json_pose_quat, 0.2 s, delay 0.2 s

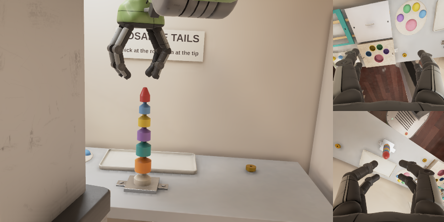R 412 10 1031, -1 1 -100, -64 77 1, 46, tips 19 -31 147, 18 31 146, -18 31 146, -18 -30 146. L 387 343 987, 0 0 -100, 0 -100 0, 126, tips 18 74 147, 18 -74 147, -18 -74 147, -18 74 147. Base. Camera -271 -229 1115, 94 24 -23, 26 -97 4
{"right": {"position": [0.412, 0.010, 1.031], "rotation": [0.004, 0.341, -0.940, -0.006], "gripper": 0.046, "thumb": [0.019, -0.031, 0.147], "index": [0.018, 0.031, 0.146], "middle": [-0.018, 0.031, 0.146], "ring": [-0.018, -0.030, 0.146]}, "left": {"position": [0.387, 0.343, 0.987], "rotation": [0.000, -1.000, 0.000, 0.001], "gripper": 0.126, "thumb": [0.018, 0.074, 0.147], "index": [0.018, -0.074, 0.147], "middle": [-0.018, -0.074, 0.147], "ring": [-0.018, 0.074, 0.147]}, "base": [0.000, 0.000, 0.000]}

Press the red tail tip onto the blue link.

{"right": {"position": [0.407, 0.083, 1.046], "rotation": [0.005, 0.341, -0.940, -0.006], "thumb": [0.019, -0.030, 0.147], "index": [0.018, 0.031, 0.147]}, "left": {"position": [0.387, 0.344, 0.987]}}
